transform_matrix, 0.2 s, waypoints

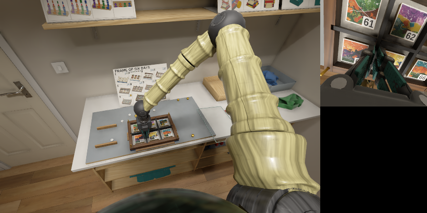R 631 -158 911, 1 -1 -100, -18 -98 1, 7. Base. Head -24 44. Camera 125 -34 1651, 66 -29 -70, -41 -91 0
matrix: 0.983 -0.181 0.007 0.631 -0.181 -0.983 -0.009 -0.158 0.009 0.007 -1.000 0.911; gripper: 0.007
base: 0.000 0.000 0.000
head: -0.418 0.771

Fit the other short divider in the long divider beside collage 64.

matrix: 0.983 -0.183 0.002 0.632 -0.183 -0.983 -0.009 -0.161 0.003 0.008 -1.000 0.909; gripper: 0.000
head: -0.416 0.771
